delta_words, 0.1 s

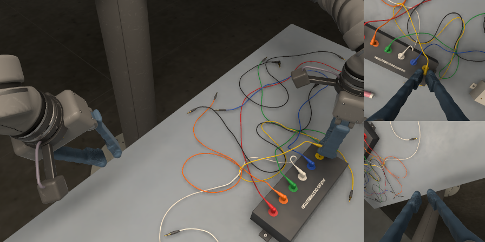R -129 459 334, 30 89 34, -85 42 -33, 14. L 288 529 397, 1 100 -5, 43 4 90, 6. Camera 594, 0 75 66, 100 0 0

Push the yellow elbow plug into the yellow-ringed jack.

R right 0 tipaway 0 L down 6 tipaway 0 close 6
